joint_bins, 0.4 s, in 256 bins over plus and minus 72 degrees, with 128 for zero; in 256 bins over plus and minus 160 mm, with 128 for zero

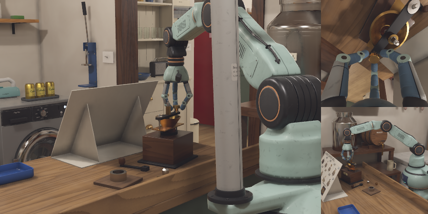R joints 6 46 56 0 73 -42, 644 -67 190, 0 -1 -100, 80 59 0, 31, tips 0 -24 146, 21 12 147, -20 12 147. Torso joints 312. Base. Camera -760 713 457, 88 -45 -17, -45 -89 -1

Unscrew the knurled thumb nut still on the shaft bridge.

128 128 128 128 128 214 57 128 128 128 128 128 128 128 128 128 128 128 128 128
